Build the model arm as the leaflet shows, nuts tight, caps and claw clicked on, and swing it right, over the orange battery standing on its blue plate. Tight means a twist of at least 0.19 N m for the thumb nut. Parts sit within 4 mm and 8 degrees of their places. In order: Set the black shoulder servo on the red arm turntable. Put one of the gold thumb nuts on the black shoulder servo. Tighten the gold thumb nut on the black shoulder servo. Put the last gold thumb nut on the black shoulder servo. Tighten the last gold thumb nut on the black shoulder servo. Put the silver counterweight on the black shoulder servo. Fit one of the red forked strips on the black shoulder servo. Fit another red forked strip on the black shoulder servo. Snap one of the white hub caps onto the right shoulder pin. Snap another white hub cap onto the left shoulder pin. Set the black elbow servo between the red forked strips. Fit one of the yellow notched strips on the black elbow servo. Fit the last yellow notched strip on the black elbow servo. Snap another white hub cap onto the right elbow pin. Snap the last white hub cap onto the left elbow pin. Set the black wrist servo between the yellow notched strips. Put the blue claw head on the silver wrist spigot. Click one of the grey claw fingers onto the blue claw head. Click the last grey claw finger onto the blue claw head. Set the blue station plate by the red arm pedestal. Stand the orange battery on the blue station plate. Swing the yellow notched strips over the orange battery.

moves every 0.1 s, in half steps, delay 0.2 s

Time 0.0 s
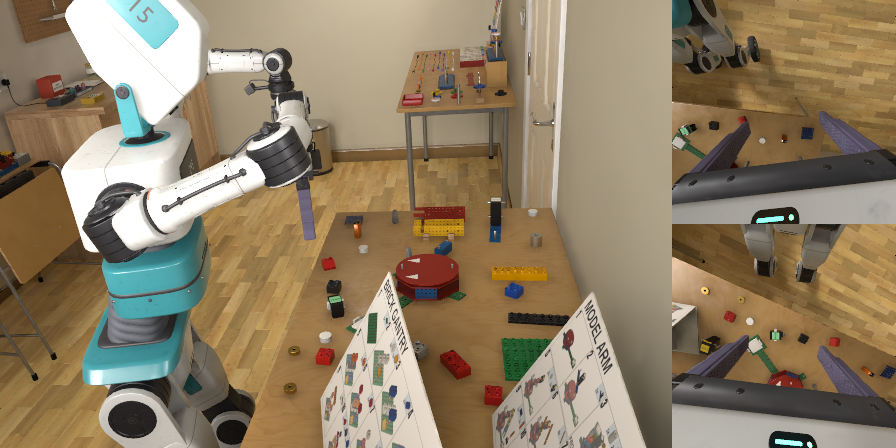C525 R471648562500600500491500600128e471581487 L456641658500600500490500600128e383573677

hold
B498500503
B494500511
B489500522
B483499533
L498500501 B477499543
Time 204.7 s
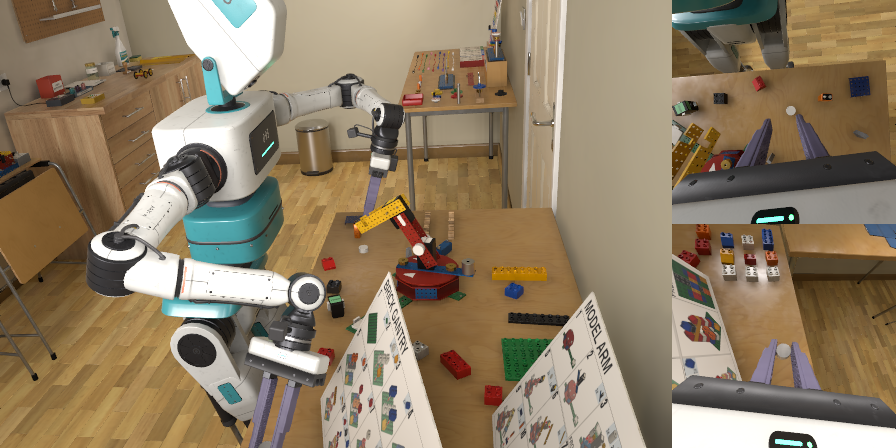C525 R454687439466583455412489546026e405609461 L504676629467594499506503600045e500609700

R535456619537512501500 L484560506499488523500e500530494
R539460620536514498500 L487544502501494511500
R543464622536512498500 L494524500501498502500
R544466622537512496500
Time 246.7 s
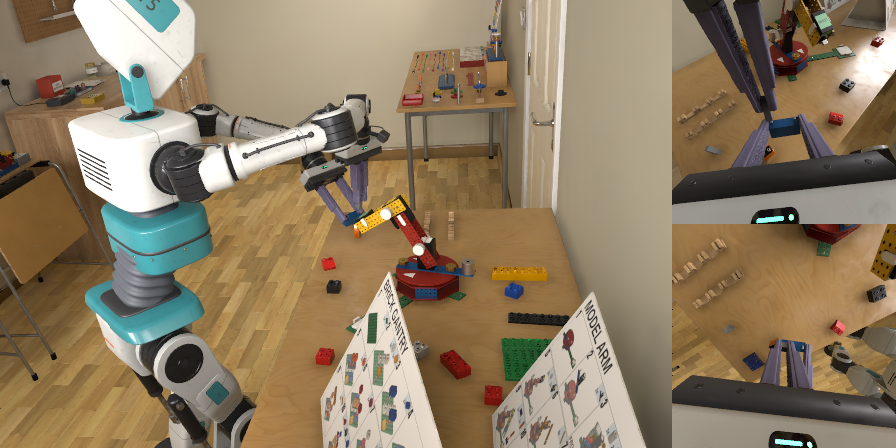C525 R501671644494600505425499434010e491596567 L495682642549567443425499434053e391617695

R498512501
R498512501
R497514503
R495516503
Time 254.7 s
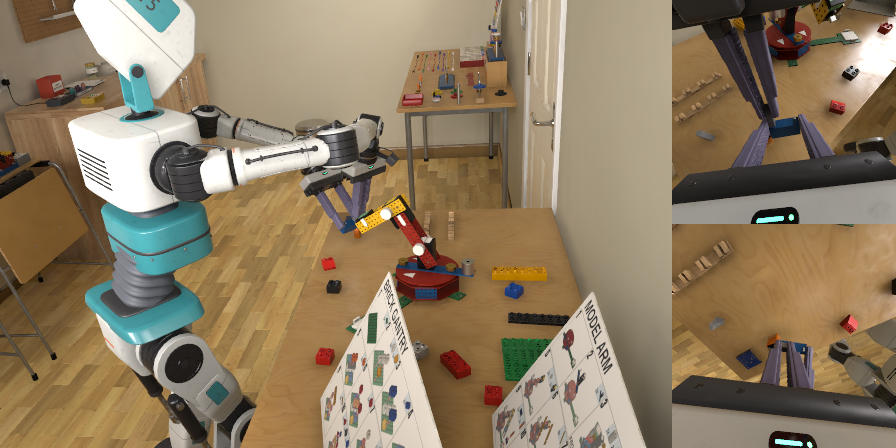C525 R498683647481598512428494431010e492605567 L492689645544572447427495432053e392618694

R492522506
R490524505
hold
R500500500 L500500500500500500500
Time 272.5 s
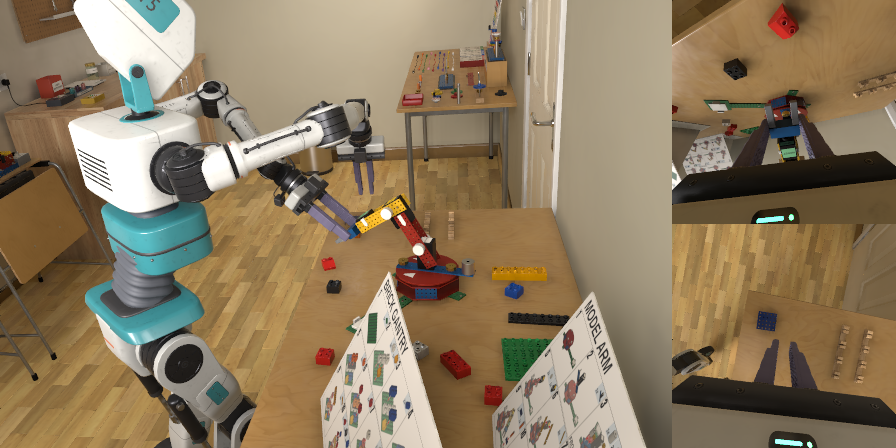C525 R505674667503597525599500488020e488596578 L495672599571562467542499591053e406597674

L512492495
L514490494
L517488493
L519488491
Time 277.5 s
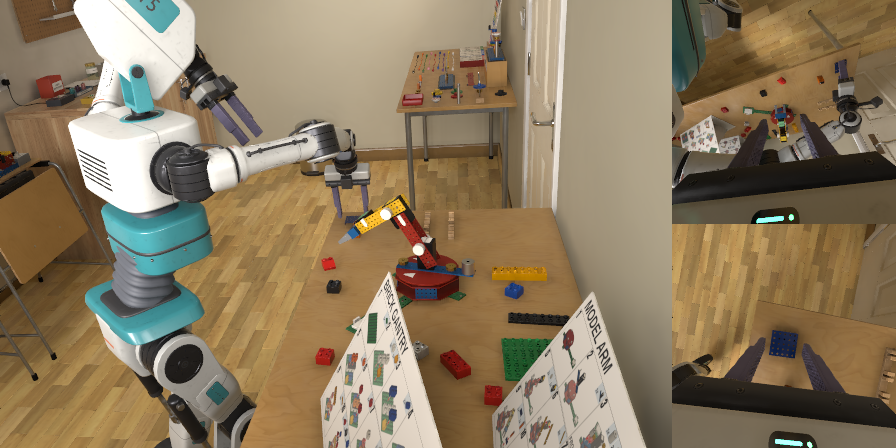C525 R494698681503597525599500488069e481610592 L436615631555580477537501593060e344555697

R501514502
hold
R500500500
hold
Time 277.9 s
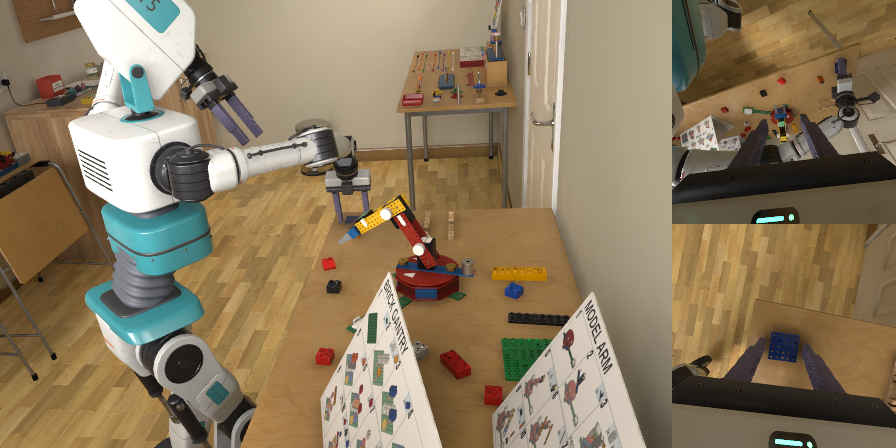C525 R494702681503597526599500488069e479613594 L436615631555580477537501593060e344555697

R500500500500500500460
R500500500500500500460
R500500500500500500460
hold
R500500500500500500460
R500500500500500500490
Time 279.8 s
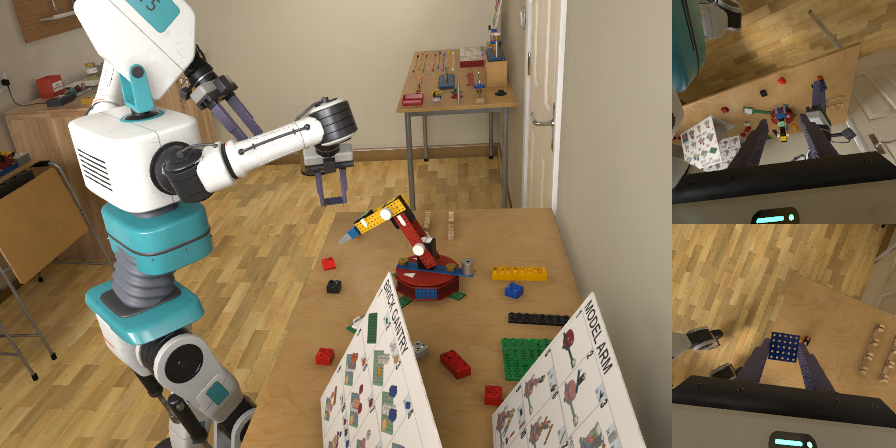C525 R481672649498596526600500507051e491589559 L436615631555580477537501593060e344555697

R479460383498484501500e485500383
R483466382498482501500e476510378
R489476378498482501500e467528381
R494484375498482501500
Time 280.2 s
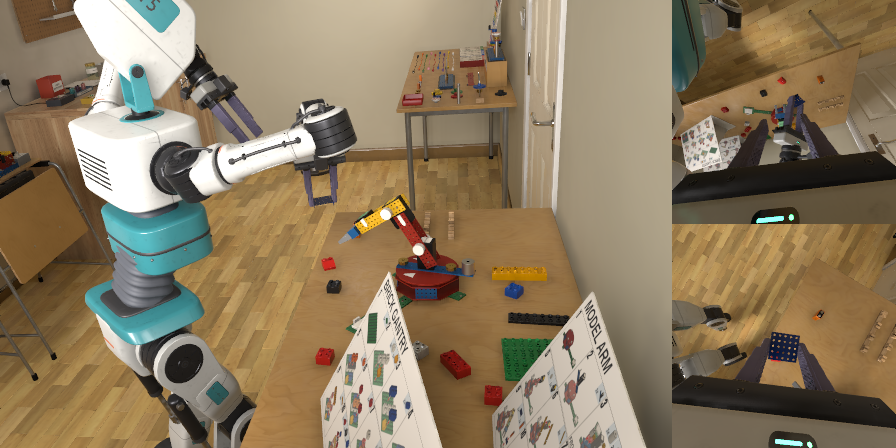C525 R476661624496596526598499520051e490587533 L436615631555580477537501593060e344555697

R500494375498480501500
R507504375498480501500
R516514377498480501500
R524526380496478501500
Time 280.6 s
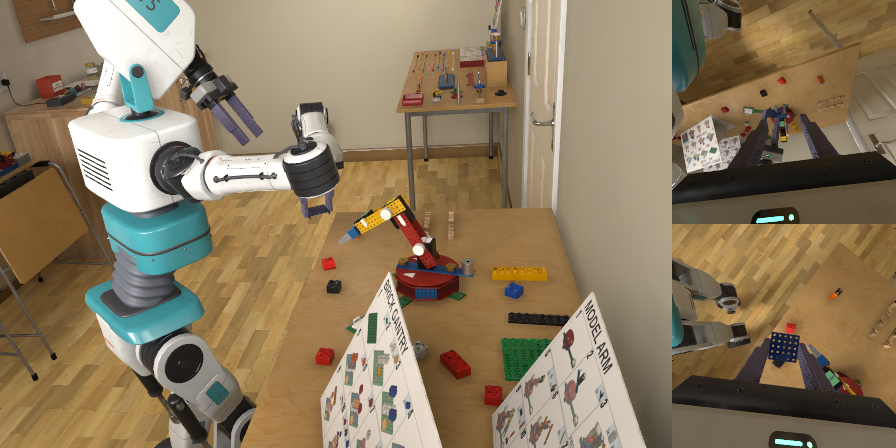C525 R474657597492596526594499533051e480597505 L436615631555580477537501593060e344555697

R530540386496478501500e423566437
R537550392498480499500e425560452
R543560398498480499500e432548463
R548570404496480499500e449528476
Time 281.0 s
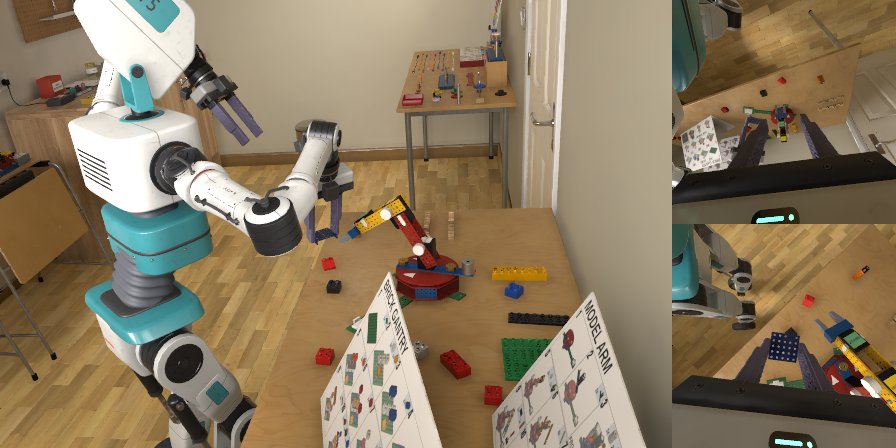C525 R478662571488596523588500548051e462614486 L436615631555580477537501593060e344555697

R551580415496480499500e469512486
R554586426498482499500e485504493
R550586438498484499500e500500500
R544580453499484498500
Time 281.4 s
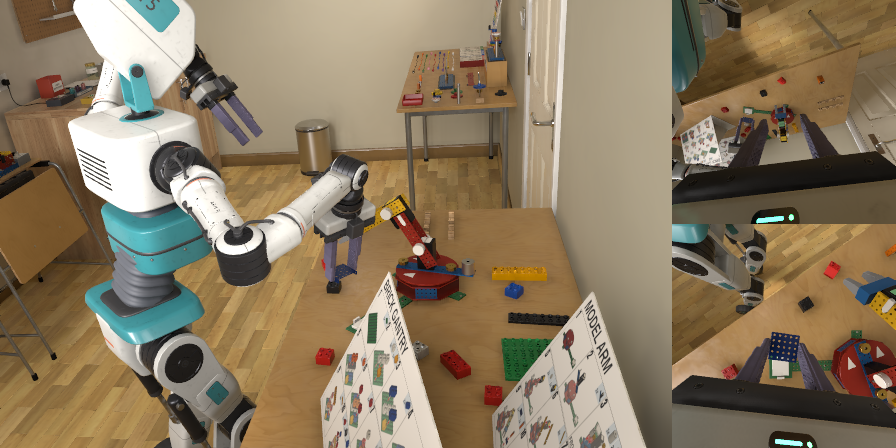C525 R488677551484596521579500561051e450621480 L436615631555580477537501593060e344555697

R530568471499488498500
R517552484499492498500
R507528492
hold
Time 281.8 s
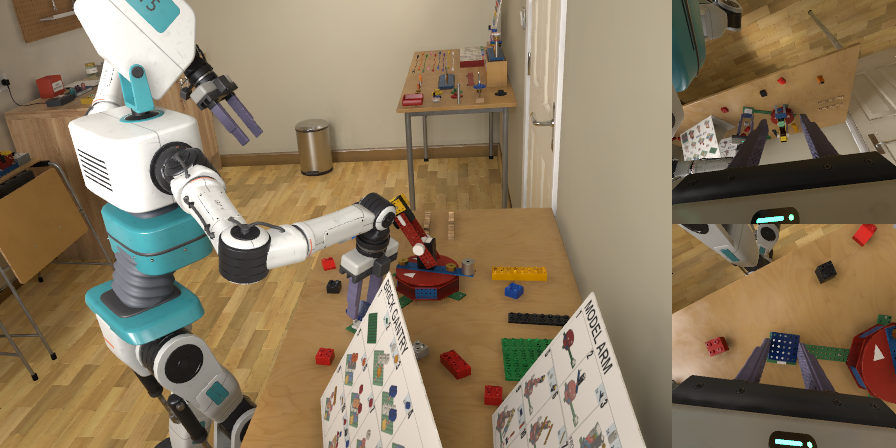C525 R497694541481596519572500569051e451620481 L436615631555580477537501593060e344555697

hold
hold
R500500500
hold
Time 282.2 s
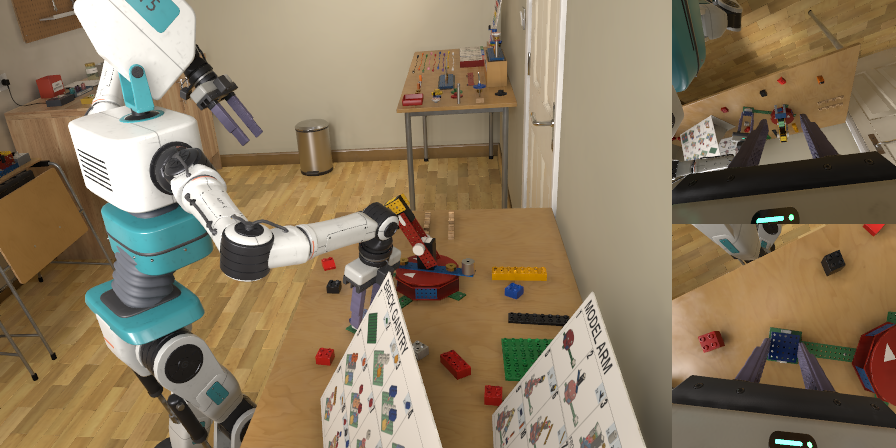C525 R498698539482597518571500571051e452619481 L436615631555580477537501593060e344555697

R500500500500498500500
R499500502501498502500e508488502
R499502502e510484503
R502506501e508488502
R500508500e504494501
R500508500
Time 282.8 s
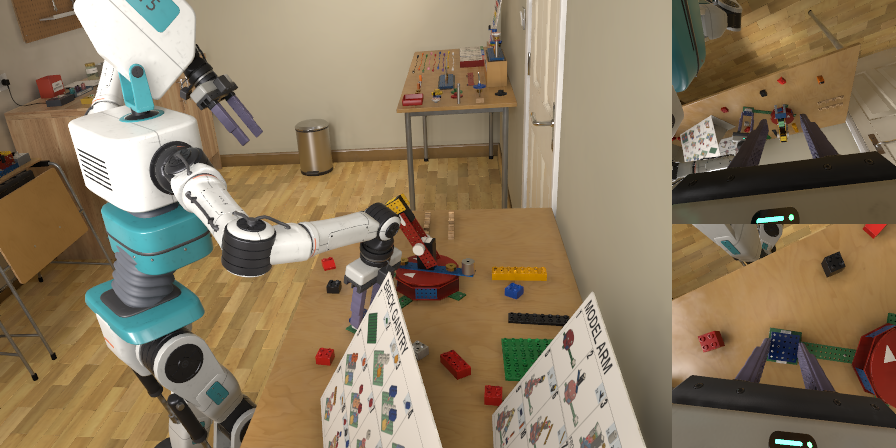C525 R498698540481596519570500571051e453617481 L436615631555580477537501593060e344555697

R500508500
R500510500
R500510500e504492501
R500508500e506486502
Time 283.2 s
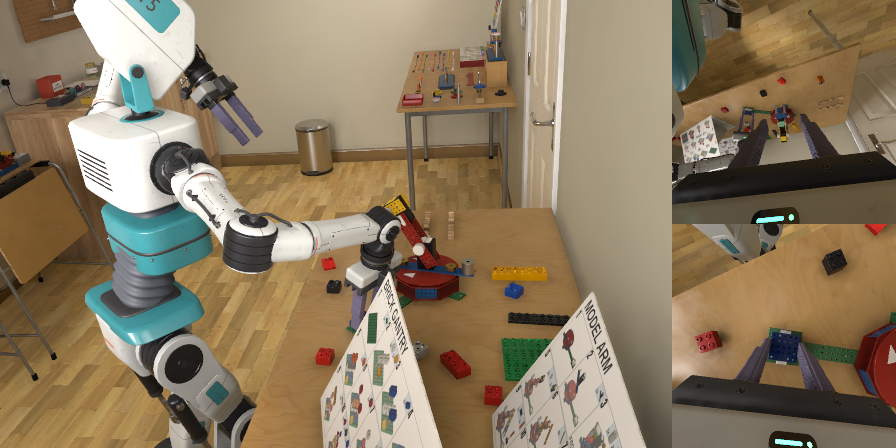C525 R498700540481596519570500571051e454616482 L436615631555580477537501593060e344555697

R500506500
hold
hold
R500500500
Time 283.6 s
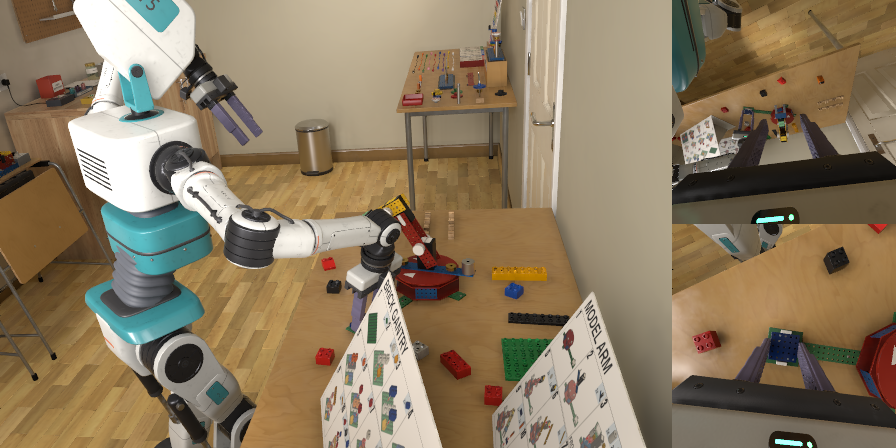C525 R498701540480596519570500572051e455614482 L436615631555580477537501593060e344555697

hold
hold
R500500500
hold
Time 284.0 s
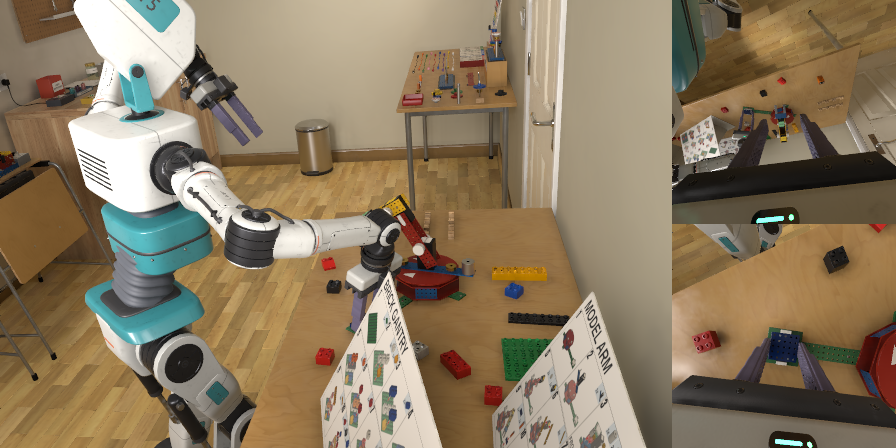C525 R498701540481596519570500571051e455614482 L436615631555580477537501593060e344555697

R500500500
R500500500500500500510
hold
hold
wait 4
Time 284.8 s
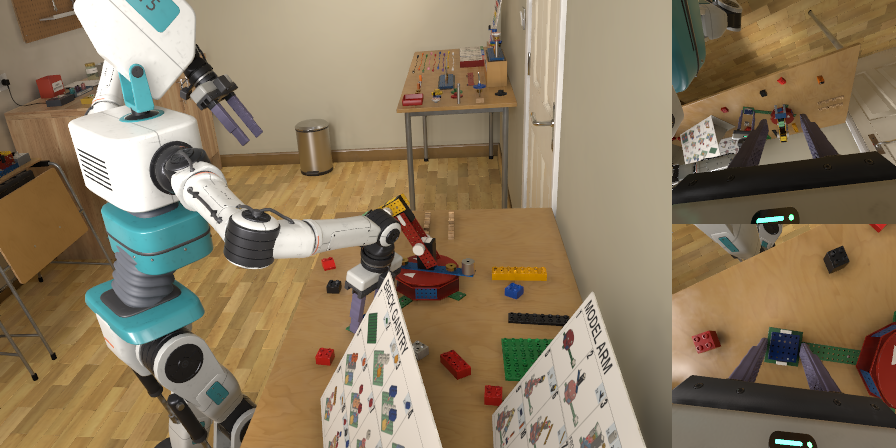C525 R498701540481596519570500571061e455614482 L436615631555580477537501593060e344555697

hold
R498478499
R494456505500504500475
R478442516500512500500
R461436532500520500500
R444430552499524502500e476508489
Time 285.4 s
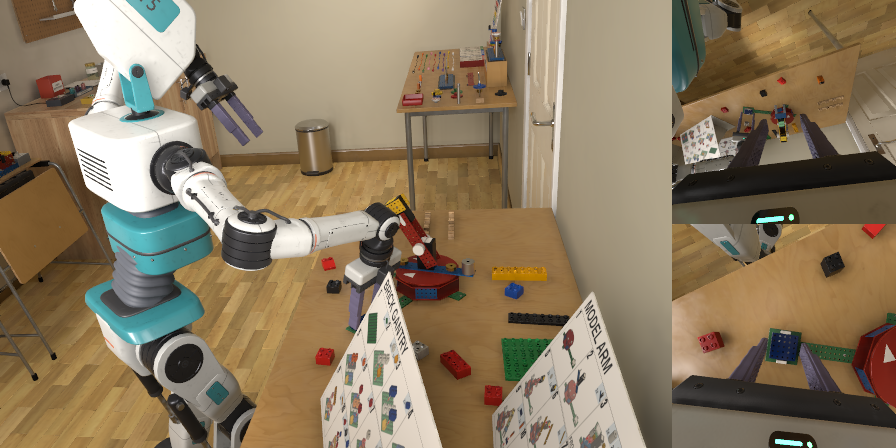C525 R497696540481596519571500570061e453615481 L436615631555580477537501593060e344555697

R435430570499526502500e490510497
R436436587499528502500e511502503
R441442599501528502500e538492518
R449450608501528502500
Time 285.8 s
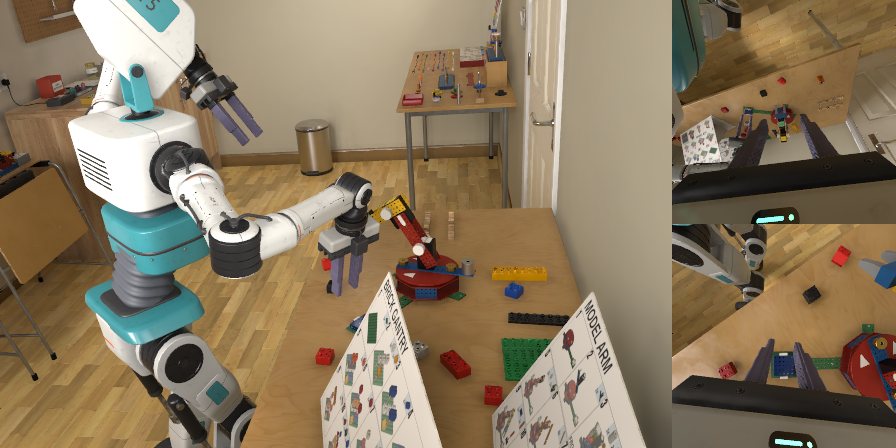C525 R486681551485597521582500557036e448616479 L436615631555580477537501593060e344555697

R459458615502530501500
R471468623502530501500
R484478629501528502500
R498488631501528502500
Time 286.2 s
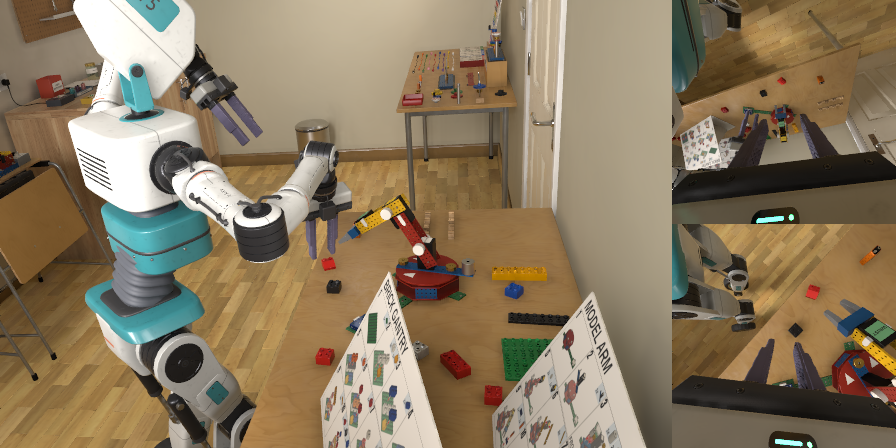C525 R475670574491597524593500537036e462611486 L436615631555580477537501593060e344555697

R508496632502528501500
R519504631502528501500e566452629
R528512630502526501500
R539520627502526499500
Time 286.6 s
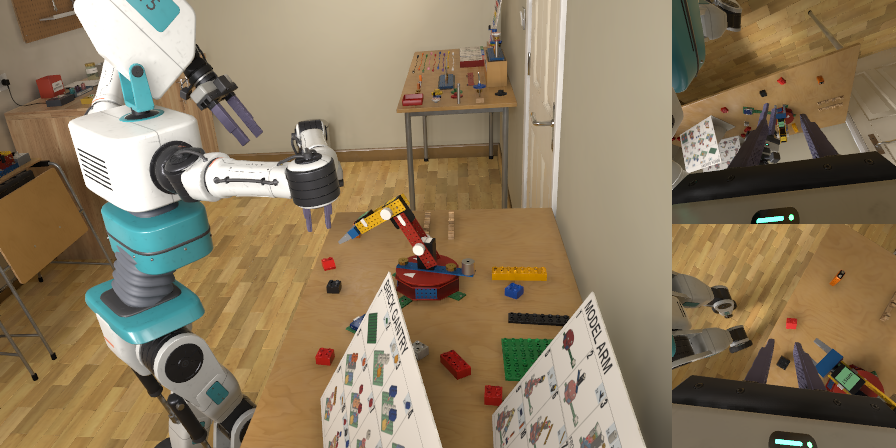C525 R474667603496597525599500516036e484599511 L436615631555580477537501593060e344555697

R546528623502526499500
R553536616502524499500
R556542611502524499500e505512608
R556546598502524499500e498516596
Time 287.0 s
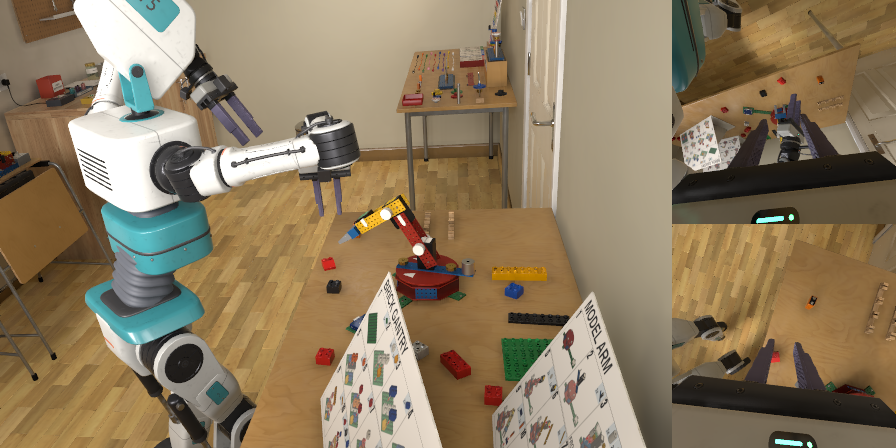C525 R482671630500597525600501496036e492594539 L436615631555580477537501593060e344555697

R552550583502522499500
R539550556503516497500
R524546532503510497500
R512528514503506497500
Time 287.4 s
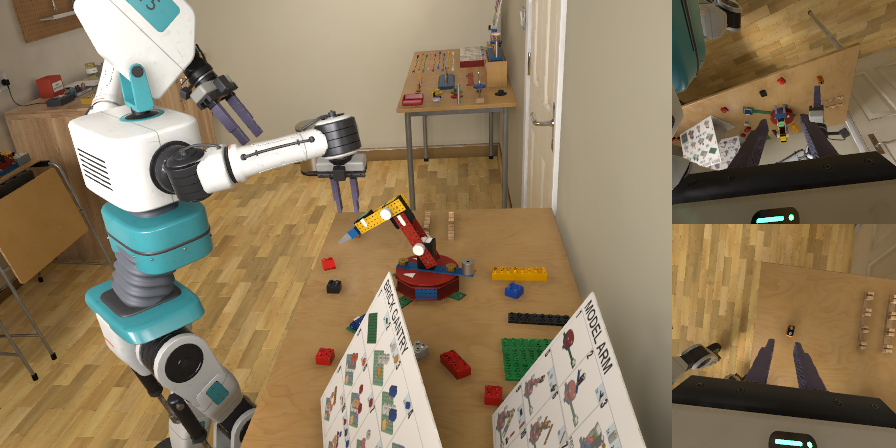C525 R493681651504597524598501478036e493598561 L436615631555580477537501593060e344555697

hold
hold
R500500500500500500500
hold
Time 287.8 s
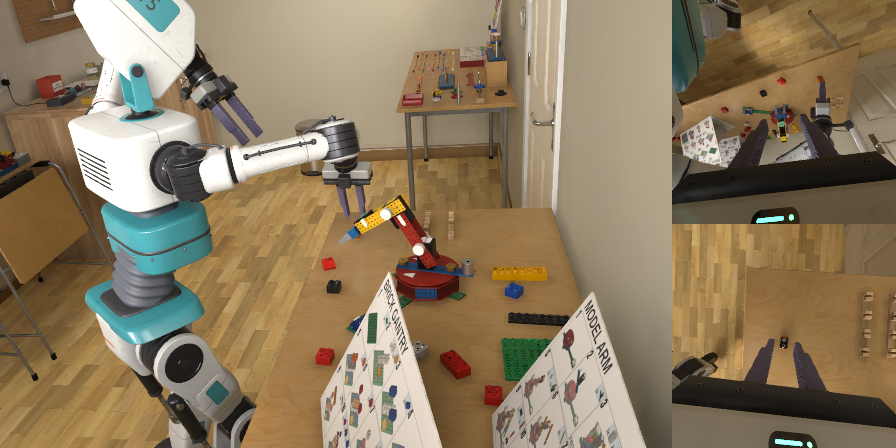C525 R496687655507597525596500473036e492602566 L436615631555580477537501593060e344555697

R499502502
R501514502
R503528505
R503536505498500499500
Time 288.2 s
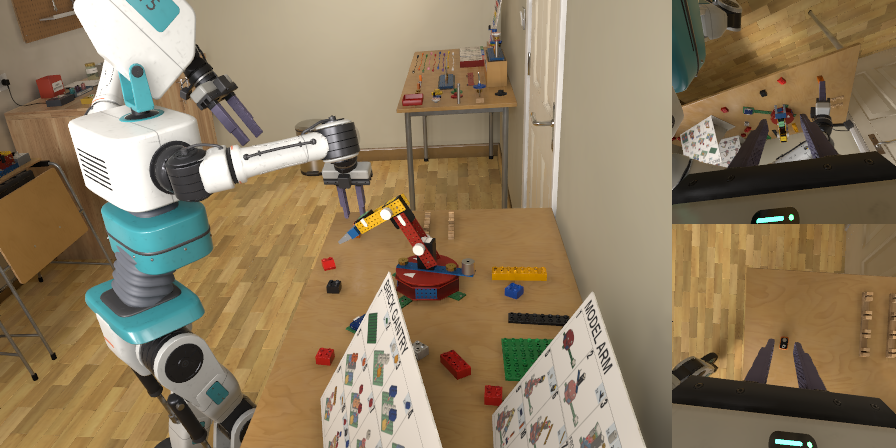C525 R496687655507596525596500473036e492602566 L436615631555580477537501593060e344555697

R503536505
R501534504
R501528502
R500516500
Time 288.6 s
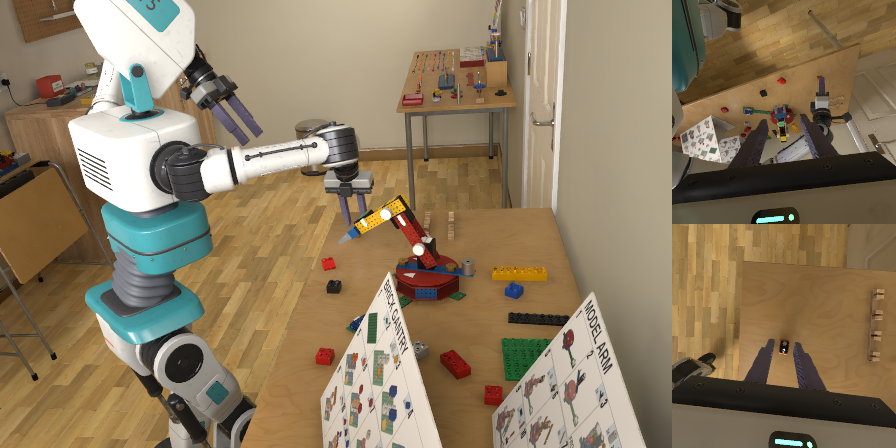C525 R497695657507597524596500473036e491605568 L436615631555580477537501593060e344555697

hold
hold
R500500500500500500464
hold
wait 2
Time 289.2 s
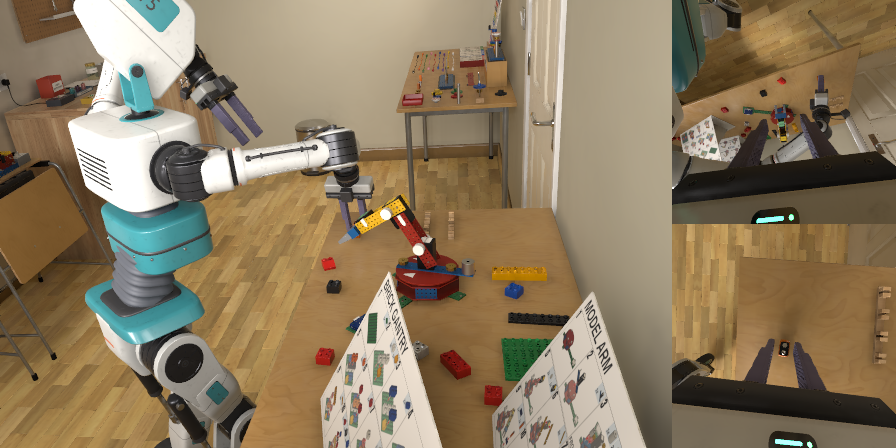C525 R497698657507597524596500473036e491607569 L436615631555580477537501593060e344555697

hold
hold
R500496500
R499480498500496500500
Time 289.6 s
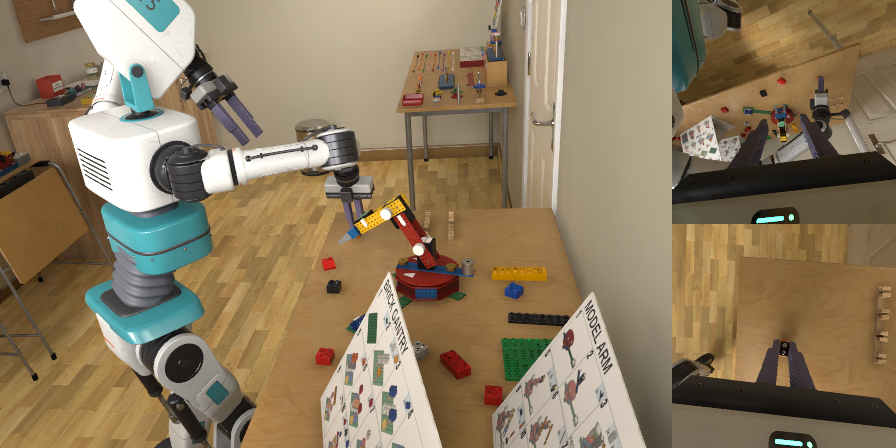C525 R497698657507597524596500473016e491607569 L436615631555580477537501593060e344555697

R492460491500494500500
R478450470500488500500
R464446445500482500500e510462438
R455444422499480502500e509464421
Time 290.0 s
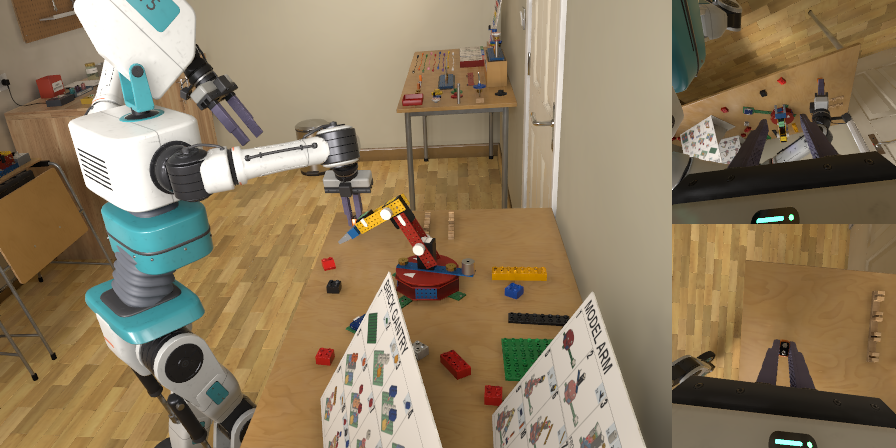C525 R495692655506597525597500477016e492605567 L436615631555580477537501593060e344555697

R447446405499478502500e504468403
R448450394499476502500
R452456389498476501500
R458462385498476501500
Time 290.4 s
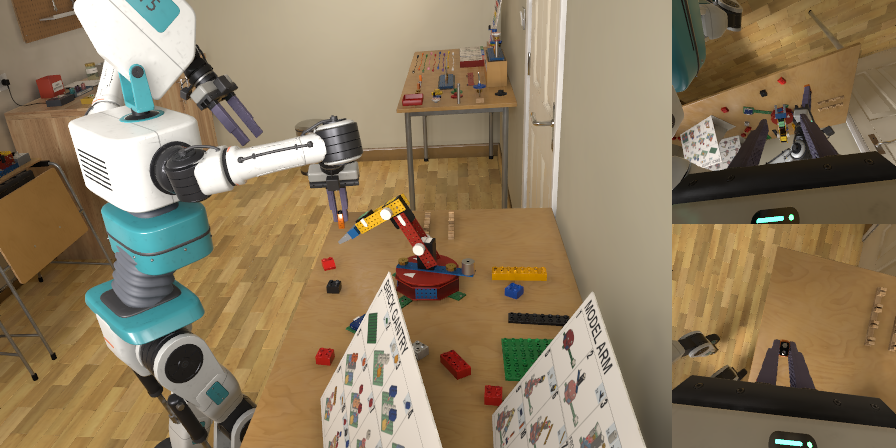C525 R485680637503596527600499493016e493597550 L436615631555580477537501593060e344555697

R463468380498476501500
R471472376498474501500
R478478374498474501500
R488486373498474501500
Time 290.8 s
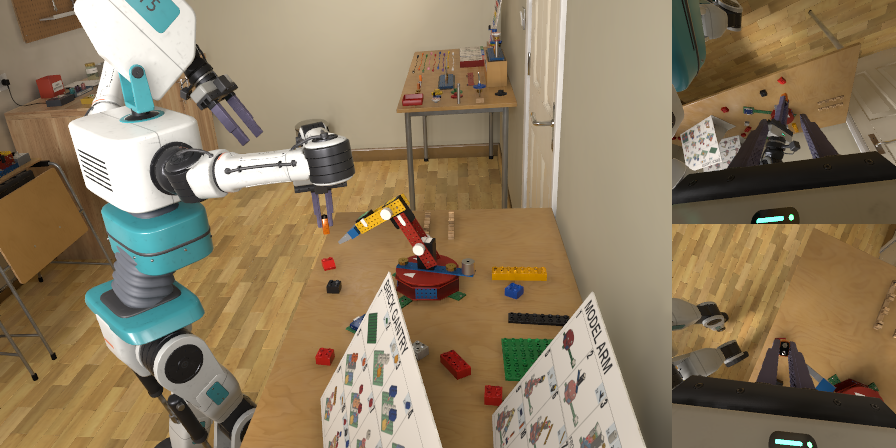C525 R476672612498596527599499511016e489597523 L436615631555580477537501593060e344556697

R499494372498472501500
R510504371496470501500
R522512373496470501500
R537522378498470501500e411546442
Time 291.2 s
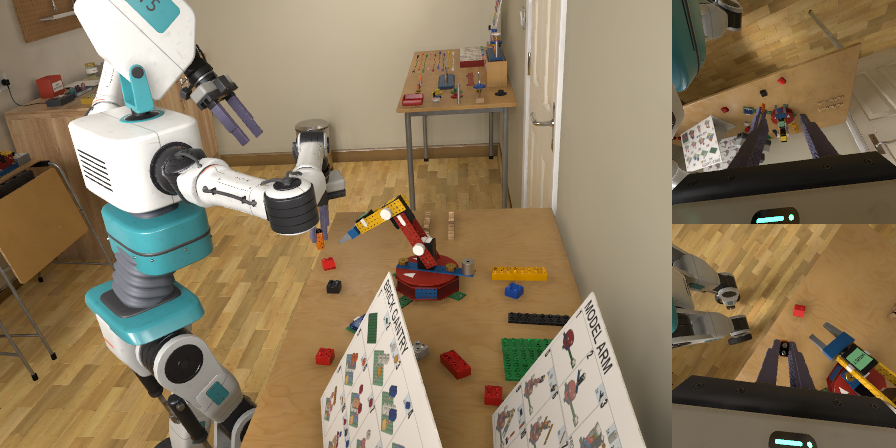C525 R474669584493596526595499531016e472606495 L436615631555580477537501593060e344556697

R548530383498470499500e423538458
R558542392498470499500e451520477
R565552403496470499500e476506489
R566558420496472499500e500498500
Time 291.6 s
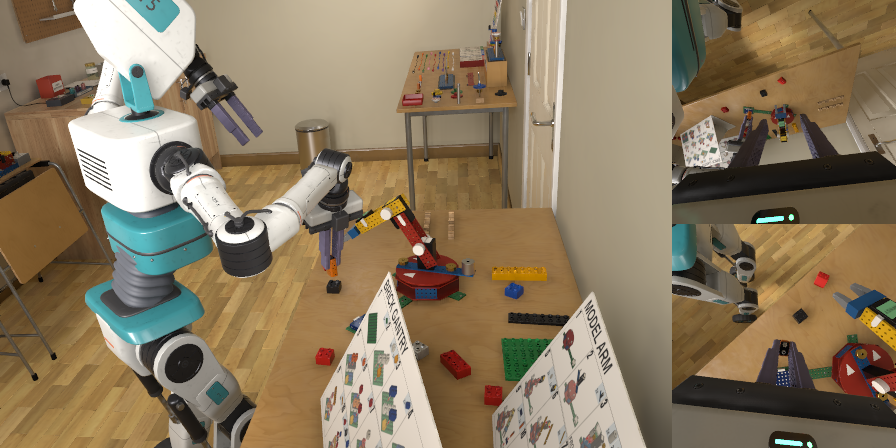C525 R483674558487596523585499552016e452616480 L436615631555580477537501593060e344555697

R561562437498476499500e515492507
R544558459499480498500e517492507
R526550477499486498500
R512528489
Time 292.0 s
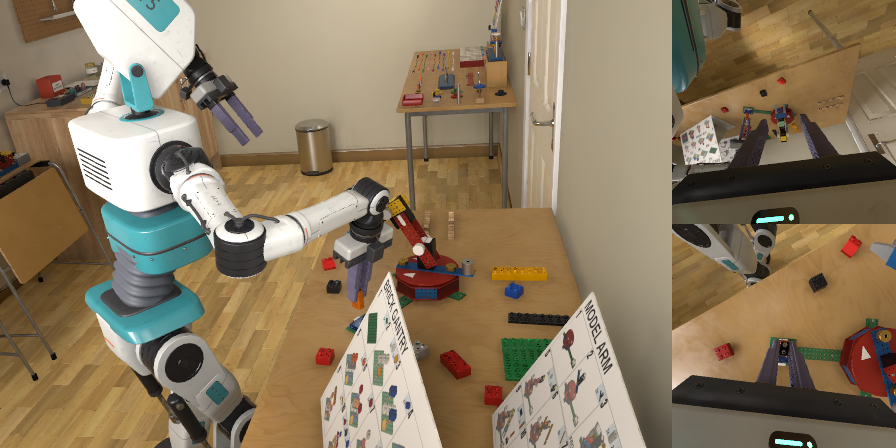C525 R495687542482596520573500568016e450617480 L436615631555580477537501593060e344555697

R503510497498498499500
hold
hold
hold
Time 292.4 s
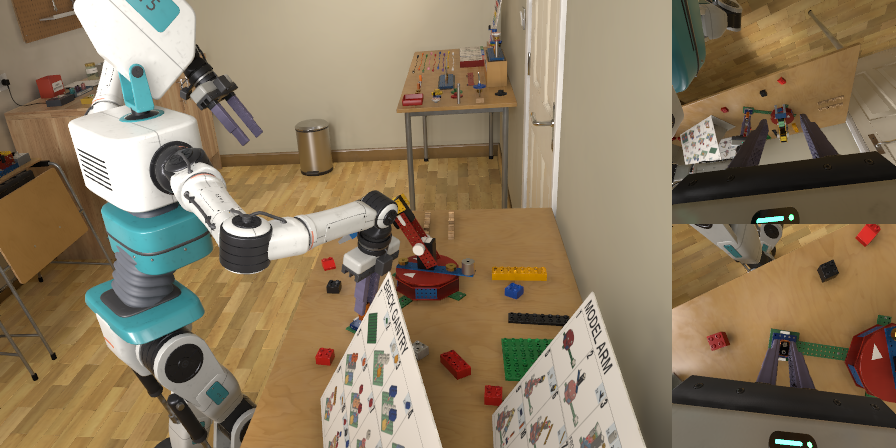C525 R498692540482597518570500571016e452616481 L436615631555580477537501593060e344555697

hold
R502500499499502498500
R502502499
R500506500
R498508501
R500508500
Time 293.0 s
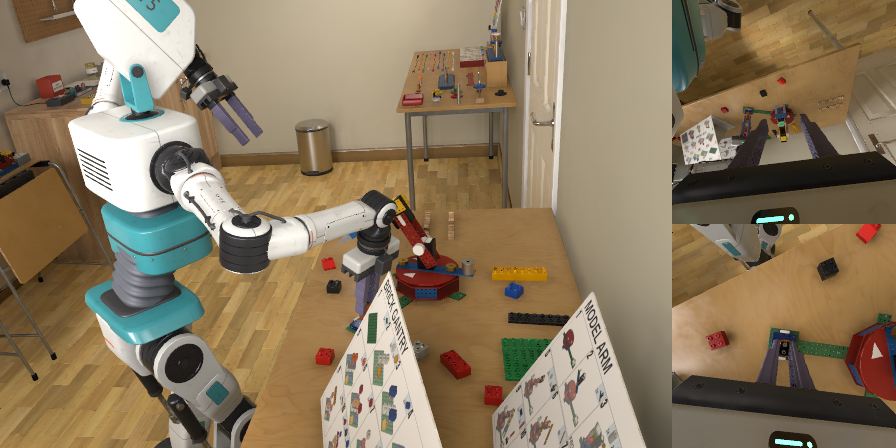C525 R498692540483597517571500571016e452616481 L436615631555580477537501593060e344555697

R500508500
R500508500
hold
R500500500
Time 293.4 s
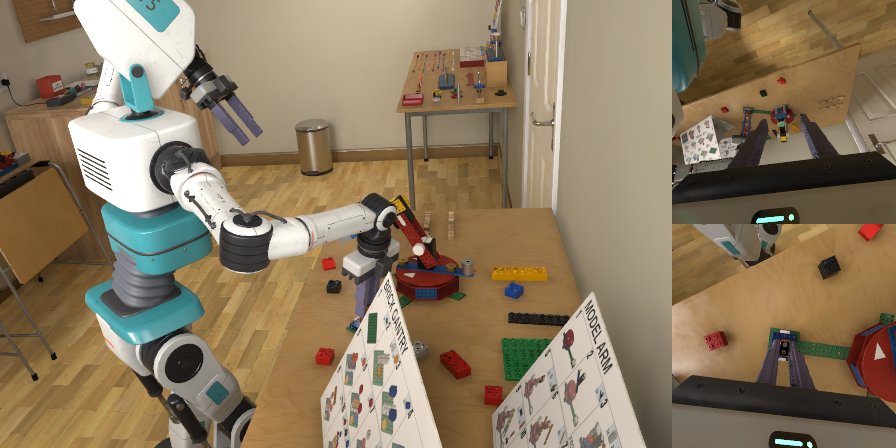C525 R498694540483597517571500571016e453615481 L436615631555580477537501593060e344555697

hold
hold
hold
hold
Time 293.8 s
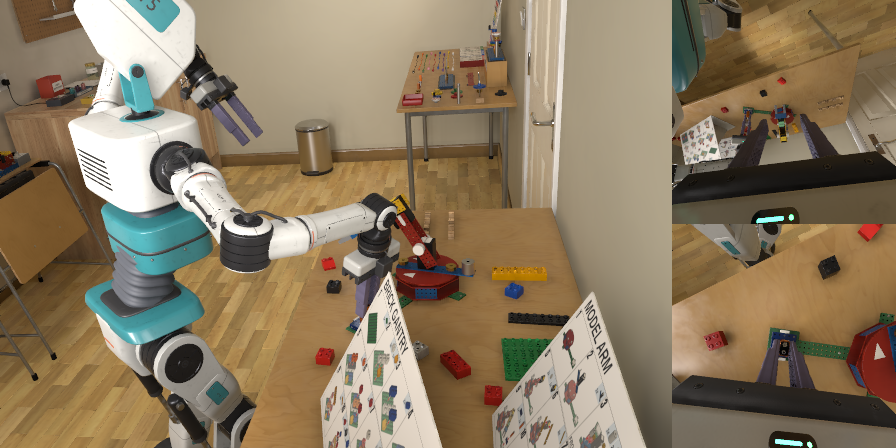C525 R498694540483597517571500571016e453615481 L436615631555580477537501593060e344555697

hold
R498500499500500500510
hold
R500500500
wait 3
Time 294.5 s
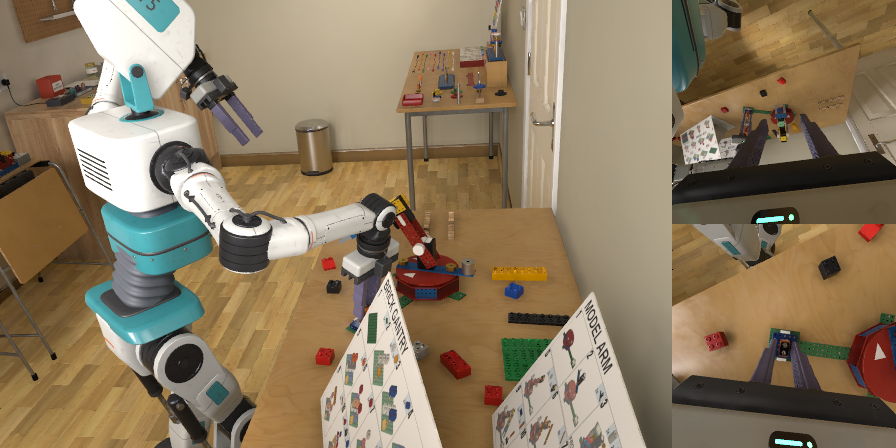C525 R498694540483597517571500571026e452615481 L436615631555580477537501593060e344555697

R503480497
R506460494500500500474
R509444498
R512432510
R514420531
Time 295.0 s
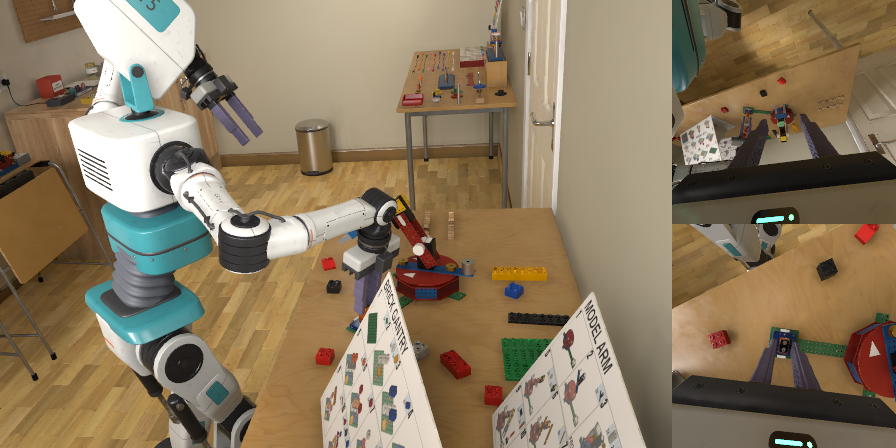C525 R498689539483597517571500571026e452615480 L436615631555580477537501593060e344555697

R513412552
R513412567
R514416577
R516420584498496501500
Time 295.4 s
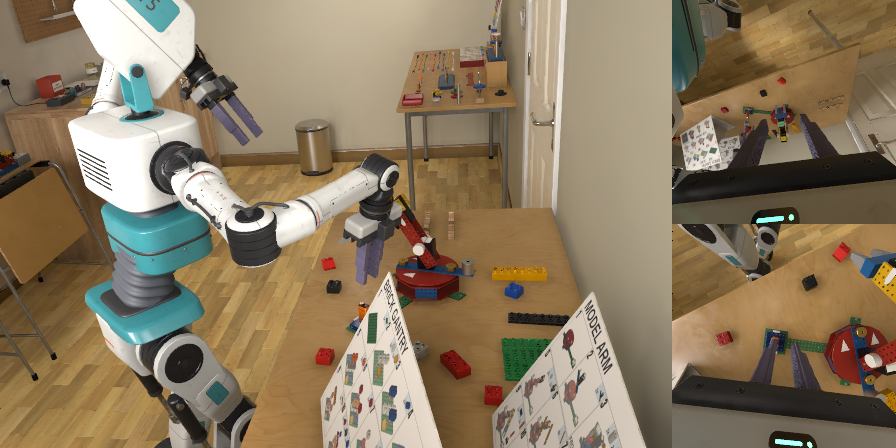C525 R501672545483597517571500571025e457613483 L436615631555580477537501593060e344555697

R517426589496494501500
R517436595494492498500
R518446598492488498500e563442588
R519460602490486497500
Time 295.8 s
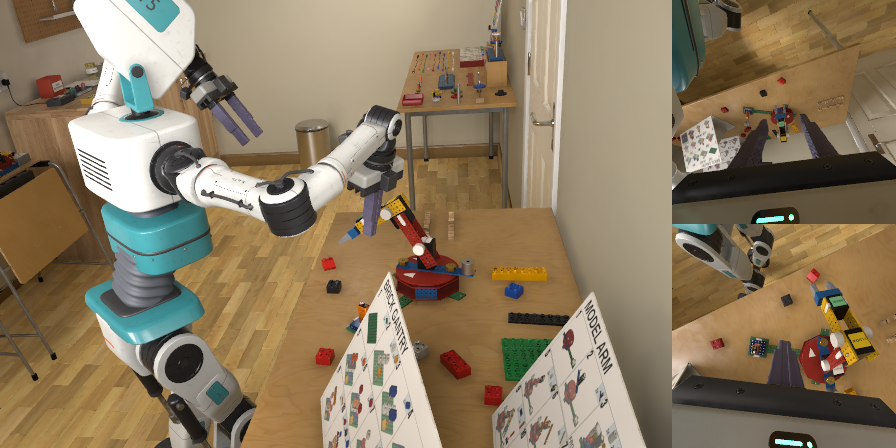C525 R505654564483597515569501572000e473605495 L436615631555580477537501593060e344555697

R524476606489484497500
R524502606485480495500
R526524602485478493500
R524544585486478492500
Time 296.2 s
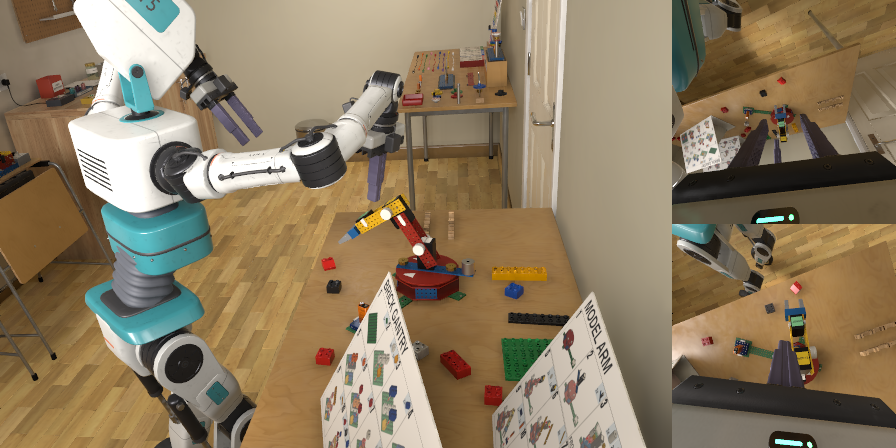C525 R510645586483598505561507579000e486592518 L436615631555580477537501593060e344555697

R523554561486478492500
R517552532488480492500
R511546505492484493500
R501530484495490494500
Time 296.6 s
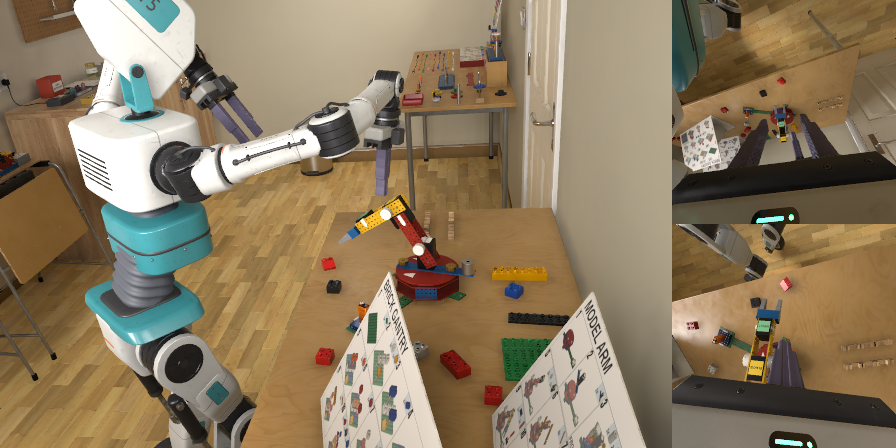C525 R515652605488599490547515587000e492590544 L436615631555580477537501593060e344555697

R494514473
R496504480499498498500
hold
R500500500500500500500
